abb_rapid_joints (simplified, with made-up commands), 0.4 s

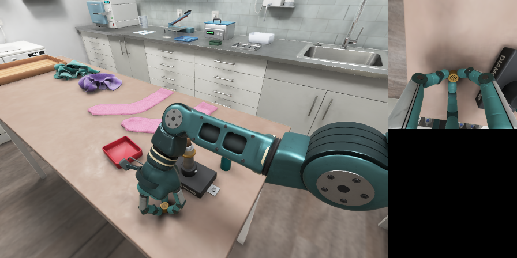R joints 3 50 42 39 -80 105, 649 34 15, 0 0 -100, -37 -93 0, 19, tips 0 -17 153, 18 10 152, -14 8 152. Torso joints 845. Base. Camera 442 226 460, 41 -69 -60, -86 -50 -2
MoveAbsJ [3.4,49.6,42.0,38.6,-79.9,105.1], v10, fine, tool0;
g_MoveTo 19.2;
Set_thumb [0.0,-17.0,152.5];
Set_index [17.6,10.2,152.3];
Set_middle [-14.3,8.2,152.4];
Set_torso [845.0];
Set_base [0.0,0.0,0.0];

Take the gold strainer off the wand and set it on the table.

MoveAbsJ [3.4,49.1,43.3,38.3,-80.2,106.2], v20, fine, tool0;
g_MoveTo 30.0;
Set_thumb [0.0,-25.0,152.4];
Set_index [23.6,13.7,152.3];
Set_middle [-21.3,11.8,152.4];
